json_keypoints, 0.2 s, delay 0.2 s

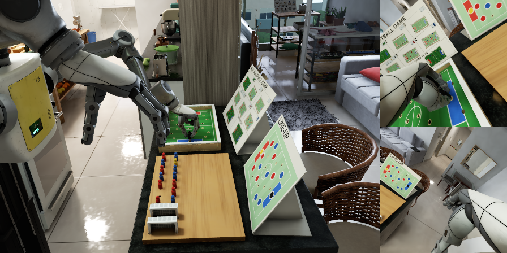R 519 -474 483, 0 0 -100, 100 0 0, 104, tips 9 -10 133, 25 112 135, 7 113 135, -11 113 131. L 601 312 56, 0 0 -100, -100 -10 0, 7, tips 17 -39 134, 26 -63 135, 7 -62 135, -11 -46 62. Base. Camera 642 -943 730, -2 89 -45, 100 0 -5
{"right": {"points": [519.5, -473.8, 603.3, 457.3, -473.7, 483.4, 581.0, -473.7, 483.1], "thumb": [8.8, -10.0, 133.1], "index": [24.9, 112.2, 134.9], "middle": [6.5, 112.7, 135.3], "ring": [-11.4, 113.1, 131.3]}, "left": {"points": [601.2, 311.9, 176.5, 587.5, 310.8, 56.5, 613.9, 313.4, 56.4], "thumb": [16.7, -39.4, 134.4], "index": [26.0, -62.8, 135.3], "middle": [6.9, -61.6, 135.5], "ring": [-11.5, -45.8, 61.9]}, "base": [0.0, 0.0, 0.000]}

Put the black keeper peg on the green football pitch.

{"right": {"points": [519.0, -473.9, 603.4, 456.9, -473.7, 483.6, 580.6, -473.8, 483.3]}, "left": {"points": [601.4, 312.4, 161.3, 591.0, 311.6, 41.3, 610.9, 313.6, 41.2], "thumb": [15.7, -46.4, 132.4], "index": [24.9, -58.1, 134.7], "middle": [6.2, -59.1, 133.9], "ring": [-11.5, -45.9, 61.8]}, "base": [0.0, -0.1, 0.000]}
